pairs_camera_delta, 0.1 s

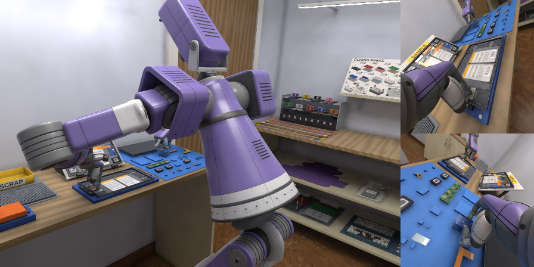R -191 92 1521, -5 96 26, -68 15 -71, 13, tips 18 27 107, 17 65 109, 7 44 67, -10 41 60. L -380 199 1081, -5 96 28, 4 28 -96, 0, tips 21 -44 80, 18 -44 123, 7 -43 74, -10 -40 66. Base. Camera 1316, 5 -97 -25

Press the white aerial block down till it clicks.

R: position x=-3 y=+1 z=-4 rotation rx=+0.0 ry=+0.0 rz=-0.1 grip=-13 thumb thumb_x=+0 thumb_y=+2 thumb_z=-1 index index_x=+0 index_y=-5 index_z=-2 middle middle_x=+0 middle_y=+0 middle_z=+0 ring ring_x=+0 ring_y=+0 ring_z=+0 | L: position x=+0 y=+13 z=-2 rotation rx=-1.4 ry=-0.1 rz=-0.1 thumb thumb_x=+1 thumb_y=-1 thumb_z=+0 index index_x=-2 index_y=-15 index_z=+4 middle middle_x=+0 middle_y=+0 middle_z=+0 ring ring_x=+0 ring_y=-1 ring_z=+0 | base forward=+0 left=+0 turn_left=+0.0
